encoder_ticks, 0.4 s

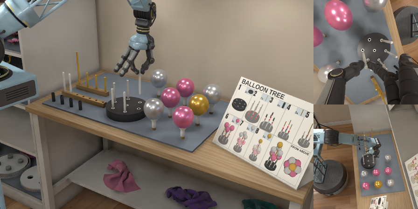R joints 27 53 38 91 -34 55 -138, 767 -24 217, -10 4 -99, -93 34 11, 3, tips 0 -15 175, 30 103 173, 0 11 178, -30 104 173. Torso joints 610. Camera -535 -1323 910, 67 61 -43, 68 -74 0
2361,2652,2477,3082,1658,2671,478,3,0,-15,175,30,103,173,0,11,178,-30,104,173,610

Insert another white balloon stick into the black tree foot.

2349,2684,2458,3082,1641,2637,488,0,0,6,165,30,108,170,0,-21,161,-30,107,171,610
